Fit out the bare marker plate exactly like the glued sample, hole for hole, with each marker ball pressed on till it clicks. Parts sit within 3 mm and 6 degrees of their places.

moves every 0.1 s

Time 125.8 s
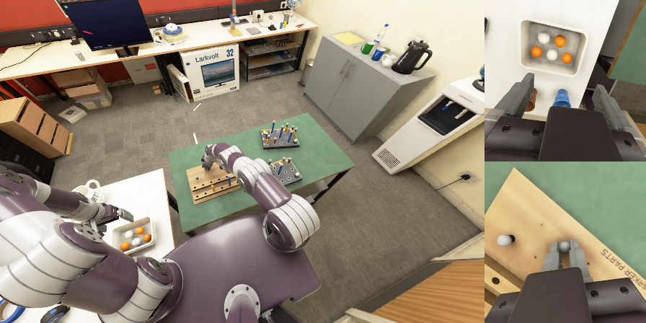C556 R444731392470595510533500595017e492632342 L374681293500600500592500539094e399561276

hold
R502493498
R503486497500499500500
R508480494500498500500
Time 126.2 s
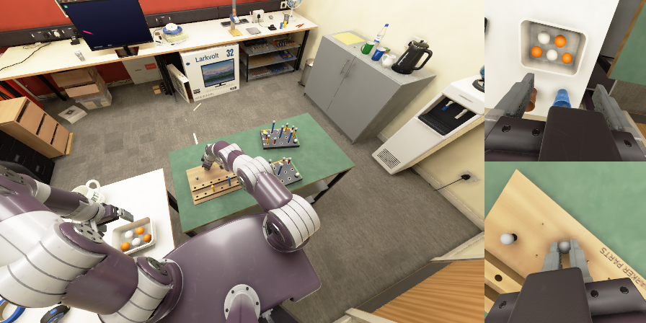C556 R445729391470595510532500595017e492628342 L374681293500600500592500539094e399561276

R515477488499498500500
R523474482499497500500
R528472477500496500500
R530471475499496500500
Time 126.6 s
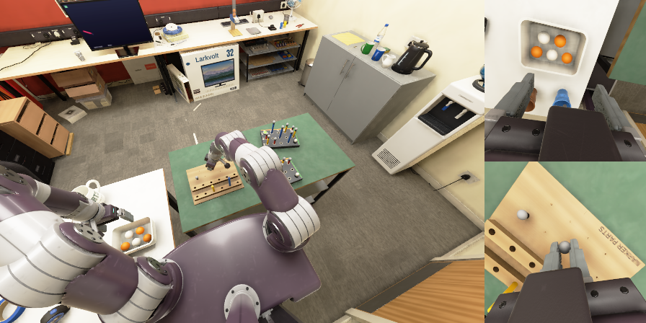C556 R453718384469594510528500596017e495609342 L374681293500600500592500539094e399561276

R531471475499496499500
R532472475499495499500
R532473474499495500500
R532474474499496500500
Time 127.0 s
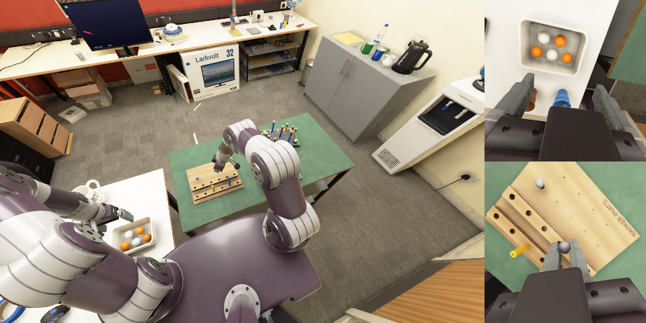C556 R467705374468594508522500598017e504593336 L374681293501600500592500539094e399561276

R532476474499496499500
R531480475499496499500
R529485476499496499500
R522496482
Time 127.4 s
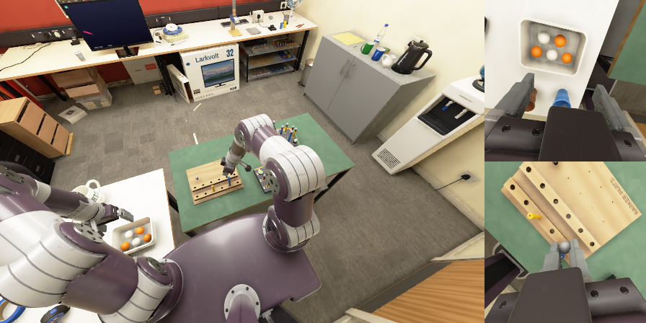C556 R480697363468595506517500599017e513582329 L373681293500600500592500539094e398561276

R514505489499498500500
R507505495
hold
hold
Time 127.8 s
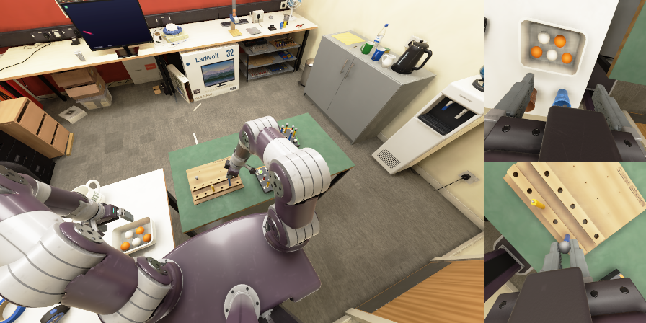C556 R483698361468595504515501599017e515583328 L373681293500600500592500539094e398561276

hold
R502502498501500499500
R503506498
R503507499
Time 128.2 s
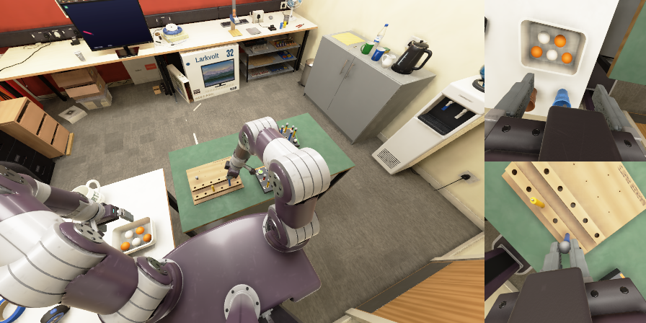C556 R484700360469595505515500599017e514584328 L373681293500600500592500539094e398561276

R502507500
R501507500
R502510498
R502510497
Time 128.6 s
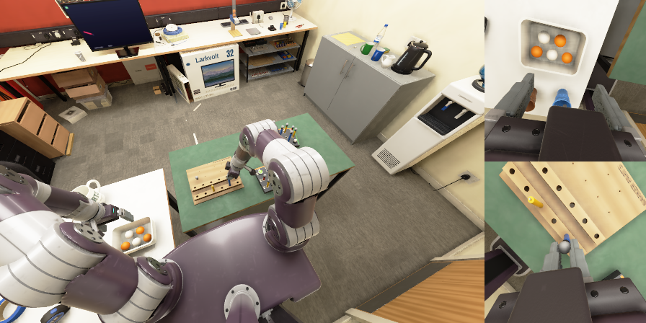C555 R484701361468595506515499599018e515586328 L373681293500600500592500539094e398561277

hold
hold
hold
R501502498
